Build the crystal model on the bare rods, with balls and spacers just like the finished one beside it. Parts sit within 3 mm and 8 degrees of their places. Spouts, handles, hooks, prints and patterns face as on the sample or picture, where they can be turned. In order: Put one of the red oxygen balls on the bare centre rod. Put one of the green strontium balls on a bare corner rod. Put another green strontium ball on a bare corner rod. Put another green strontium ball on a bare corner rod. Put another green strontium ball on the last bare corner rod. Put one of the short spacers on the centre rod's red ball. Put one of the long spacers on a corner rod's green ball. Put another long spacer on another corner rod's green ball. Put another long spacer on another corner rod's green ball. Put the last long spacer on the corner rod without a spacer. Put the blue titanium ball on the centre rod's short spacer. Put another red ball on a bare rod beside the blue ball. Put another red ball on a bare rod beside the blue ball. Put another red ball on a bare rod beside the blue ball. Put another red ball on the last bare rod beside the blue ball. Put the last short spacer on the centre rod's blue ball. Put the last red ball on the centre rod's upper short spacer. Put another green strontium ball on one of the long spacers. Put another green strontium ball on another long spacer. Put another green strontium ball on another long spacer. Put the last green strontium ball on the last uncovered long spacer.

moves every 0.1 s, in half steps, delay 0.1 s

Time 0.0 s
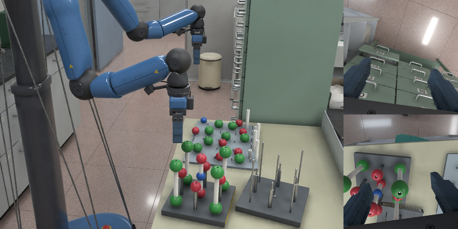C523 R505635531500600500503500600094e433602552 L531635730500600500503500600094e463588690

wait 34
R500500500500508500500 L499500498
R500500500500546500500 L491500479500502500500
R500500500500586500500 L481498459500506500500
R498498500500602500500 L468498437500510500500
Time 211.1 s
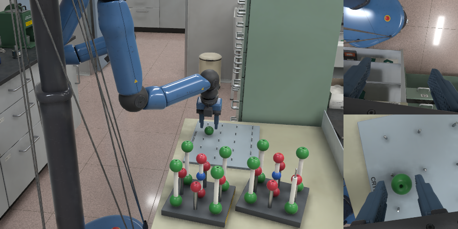C523 R539674624506596528598500480047e469617564 L455650668500600500527500596094e379603645

R500528500
R500512500
R500504500
hold
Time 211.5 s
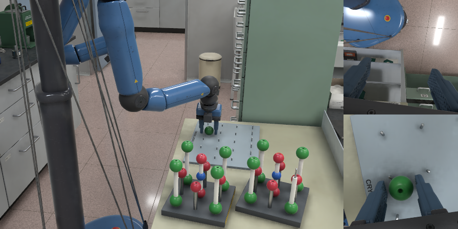C523 R539679624506596528598500480047e469617564 L455650668500600500527500596094e379603645

hold
R500498500500500500484
hold
R500500500
hold
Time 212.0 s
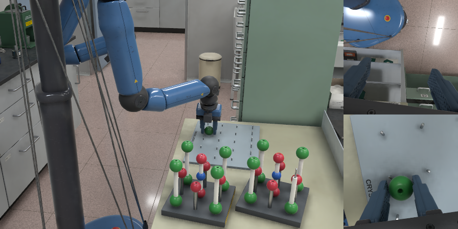C523 R539679624506596528598500480037e469617564 L455650668500600500527500596094e379603645

hold
hold
R500488500500500500493
R500472498500500500504
R504448491
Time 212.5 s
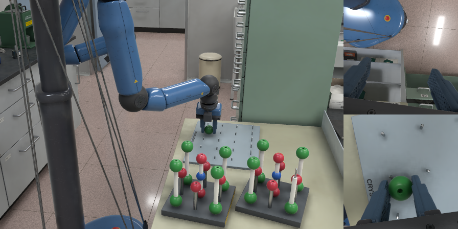C523 R539677624506596528598500480036e469617564 L455650668500600500527500596094e379603645

R507432479500502500500
R514428458502506500500
R523432436504510499500
R529444421504512499500
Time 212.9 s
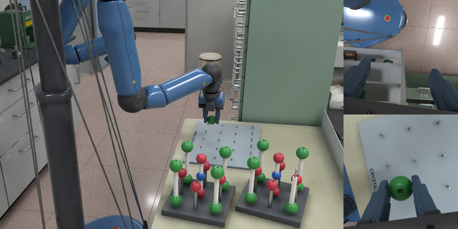C523 R542663617507595529597500477037e468617562 L455650668500600500527500596094e379603645

R533454411504514499500
R537464406507516497500
R535470404507518497500
R535470404507520497500
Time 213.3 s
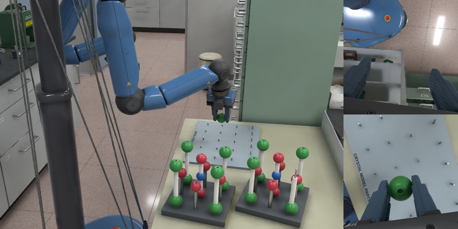C523 R549653597512594533594500466037e467617559 L455650668500600500527500596094e379603645

R537470406507522497500
R537470406507522496500
R535470404507520496500
R538468402505520495500
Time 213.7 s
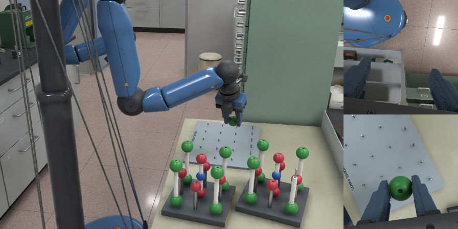C523 R557646576520591536587500451037e469617557 L455650668500600500527500596094e379603645

R537468404505518495500
R537470406505516497500
R535470404503516497500
R535468404503512497500
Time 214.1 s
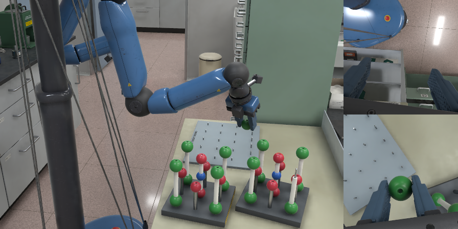C523 R565639554528589537580500440037e476616553 L455650668500600500527500596094e379603645

R535468405502508499500
R537470404
R535470404498500500500
R535470405498494501500
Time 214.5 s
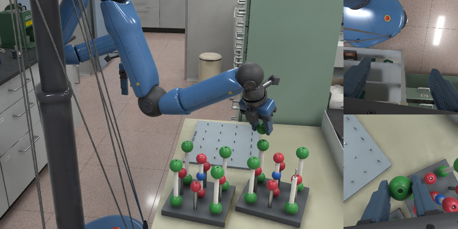C523 R573632533531588537577500436037e487612544 L455650668500600500527500596094e379603645

R535470405495490503500
R535472405493484504500
R533478405491478504500
R532492409488472505500
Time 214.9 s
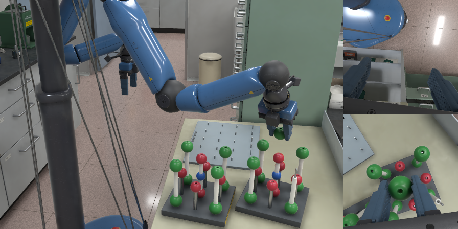C523 R581626511524590536583500444037e501603531 L455650668500600500527500596094e379603645

R531508415486470505500
R522526433486468505500
R515540454486470505500
R510540476487474503500
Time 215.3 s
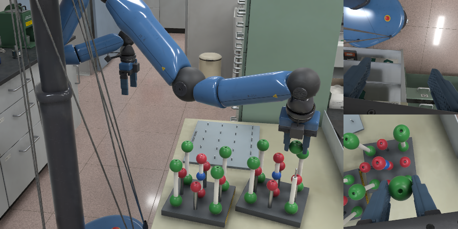C523 R586630494512594533594500465037e513590520 L455650668500600500527500596094e379603645

R504534491489480502500
R500526498494486501500
R500516500496490501500
R500506500
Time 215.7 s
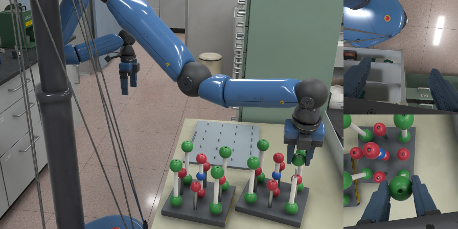C523 R587637492506596528598500479037e516586519 L455650668500600500527500596094e379603645

hold
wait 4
R500500502
hold
hold
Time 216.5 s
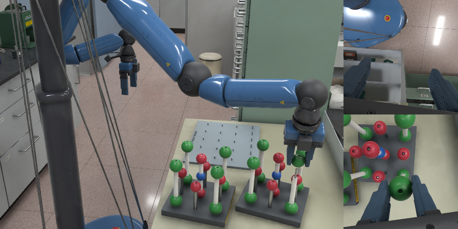C523 R587637492506596528598500480037e517586519 L455650668500600500527500596094e379603645

hold
R498504500
R497512497
R499514498
R500514500
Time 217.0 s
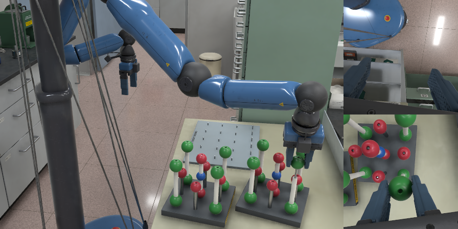C523 R587639492506596528598500480037e516586519 L455650668500600500527500596094e379603645

R500518500
R498524500
R500526500
R500524500500500500510
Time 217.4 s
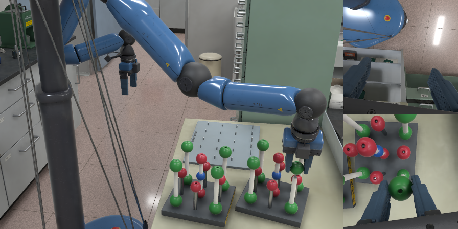C523 R587644492506596528598500480037e516586519 L455650668500600500527500596094e379603645

R500512500
R500504500
hold
hold
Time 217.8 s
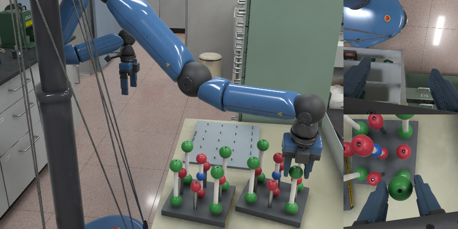C523 R587646492506596528598500480047e516586519 L455650668500600500527500596094e379603645

hold
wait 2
R498490500
R498478500
R498464501502500499500
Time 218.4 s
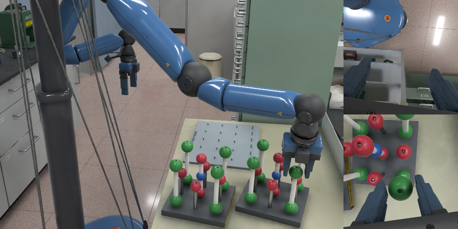C523 R587645492506596528598500480047e516586519 L455650668500600500527500596094e379603645

R497456503506500499500
R492458508513500497500
R485462513519500496500
R480470514521500497500
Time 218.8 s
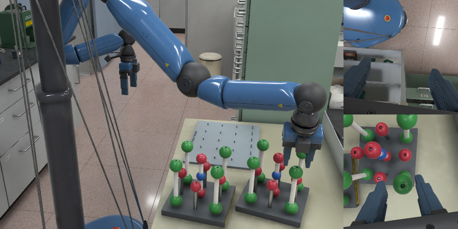C523 R586637493507594532598499480047e515586518 L455650668500600500527500596094e379603645

R483476512517500496540
R485484511513500497540
R489488510508500500540
R495494505504500501540
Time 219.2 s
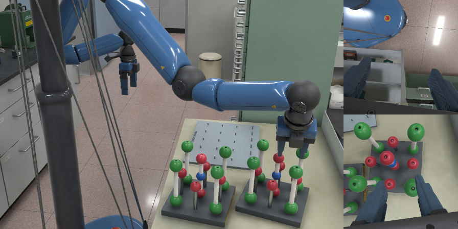C523 R582631495510589544598499480047e512588517 L455650668500600500527500596094e379603645

R500498502500500500532
hold
hold
hold
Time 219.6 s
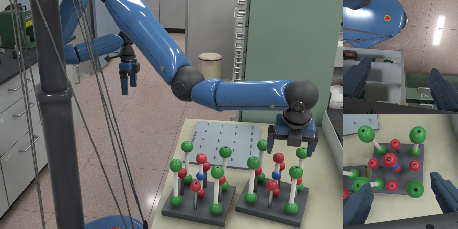C523 R582631496510589545598500480094e512588517 L455650668500600500527500596094e379603645

hold
hold
hold
hold
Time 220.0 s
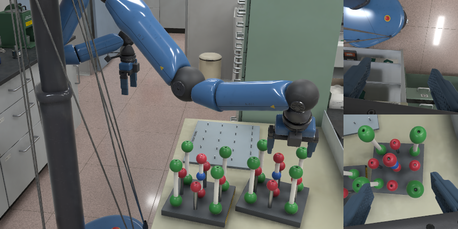C523 R582631496510589545598500480094e512588517 L455650668500600500527500596094e379603645

hold
hold
hold
hold
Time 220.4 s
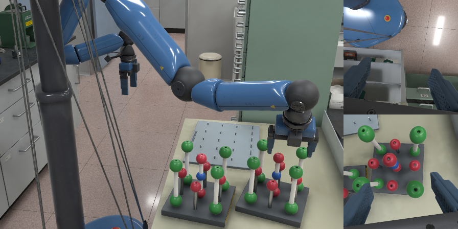C523 R582631496510589545598500480094e512588517 L455650668500600500527500596094e379603645

done
